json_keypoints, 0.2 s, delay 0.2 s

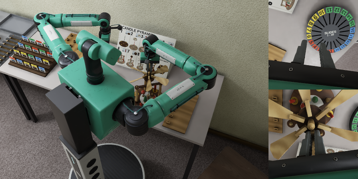R 463 41 282, -3 -3 -100, -68 73 0, 7. L 424 388 276, 0 0 -100, -72 -69 0, 28. Base. Camera -389 -718 1473, 44 46 -77, 72 -70 -1
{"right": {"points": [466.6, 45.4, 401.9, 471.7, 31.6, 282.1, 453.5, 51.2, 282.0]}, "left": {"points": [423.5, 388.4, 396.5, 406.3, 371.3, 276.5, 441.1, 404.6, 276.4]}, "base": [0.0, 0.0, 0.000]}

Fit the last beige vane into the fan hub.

{"right": {"points": [467.0, 45.0, 389.4, 470.1, 34.2, 269.5, 456.3, 48.8, 269.6]}, "left": {"points": [424.2, 388.7, 396.1, 406.9, 371.5, 276.2, 441.7, 404.8, 276.1]}}
